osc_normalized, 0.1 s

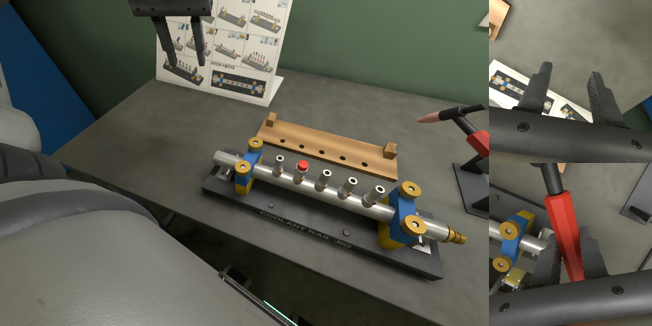R 449 -171 160, 6 13 -99, 71 -70 -5, 21. L 362 331 218, 8 6 -99, -57 82 1, 41. Base. Head 33 52. Camera 103 41 386, 52 33 -79, 54 -84 0

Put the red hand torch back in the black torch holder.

[0.022, -0.016, -0.005, -0.003, 0.006, -0.028, 1.00, 0.000, 0.000, 0.000, 0.000, 0.000, 0.000, 0.26, 0.000, 0.000, 0.000, 0.000, 0.000]
